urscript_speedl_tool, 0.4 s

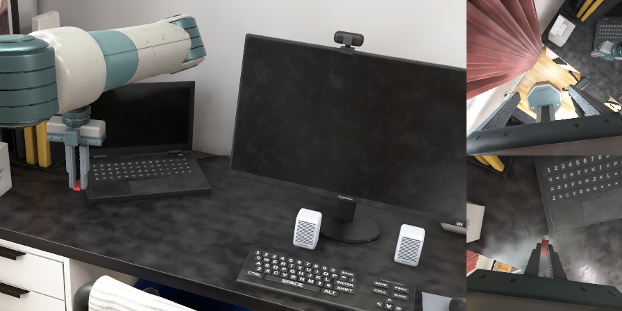R -329 769 1343, -1 100 0, 100 1 -7, 17. L -619 391 1106, 0 100 0, 90 0 44, 128. Camera 851, 3 44 90, 100 -7 0

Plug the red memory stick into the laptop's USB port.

speedl(in_tool([0.036, -0.037, 0.012, -0.01, 0.01, 0.69]), a=5) # right
rq_move(255) # right
speedl(in_tool([0.000, 0.000, 0.000, 0.00, 0.00, 0.00]), a=5) # left
rq_move(0) # left
